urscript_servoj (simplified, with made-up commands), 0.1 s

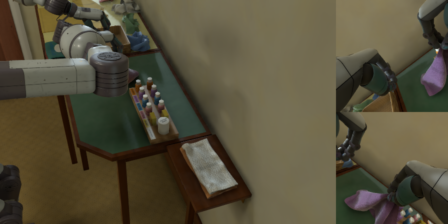R joints 105 6 -104 110 21 -93 101, 632 237 190, 37 0 -93, 92 15 37, 0, tips 21 52 153, 30 72 156, 6 72 153. L joints 37 89 -37 125 17 -32 70, 631 425 190, 38 0 -93, -92 13 -37, 0, tips 20 -51 152, 31 -65 154, 5 -63 154. Torso joints 489. Base. Camera 379 -1128 1134, 26 68 -68, 94 -33 3
right: servoj([1.8291, 0.1009, -1.8159, 1.9158, 0.3626, -1.6174, 1.7669])
right: rq_move(255)
right: set_thumb([0.021, 0.052, 0.153])
right: set_index([0.030, 0.072, 0.156])
right: set_middle([0.006, 0.072, 0.153])
left: servoj([0.6439, 1.5592, -0.6532, 2.1831, 0.2929, -0.5551, 1.2180])
left: rq_move(255)
left: set_thumb([0.020, -0.051, 0.152])
left: set_index([0.031, -0.065, 0.154])
left: set_middle([0.005, -0.063, 0.154])
set_torso([0.489])
set_base([0.000, 0.000, 0.0000])

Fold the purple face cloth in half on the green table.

right: servoj([1.8247, 0.0962, -1.8269, 1.9391, 0.3412, -1.6467, 1.7829])
right: set_thumb([0.023, 0.070, 0.146])
right: set_index([0.029, 0.055, 0.150])
right: set_middle([0.006, 0.071, 0.152])
left: servoj([0.6240, 1.5869, -0.6701, 2.2081, 0.1930, -0.5522, 1.3205])
left: set_thumb([0.021, -0.053, 0.152])
left: set_index([0.030, -0.063, 0.154])
left: set_middle([0.006, -0.063, 0.154])
